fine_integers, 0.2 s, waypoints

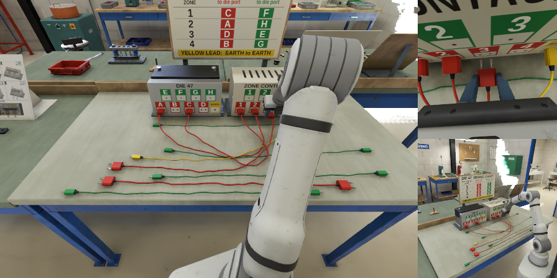R 587 -351 53, 40 -13 -91, -30 -95 0, 33. Base. Camera 3 125 550, 70 -22 -68, -30 -95 0
58691,-35108,5288,29656,-4601,6593,3282,0,0,0

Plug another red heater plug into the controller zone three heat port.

58987,-35204,5365,29692,-4475,6602,140,6,-1,0
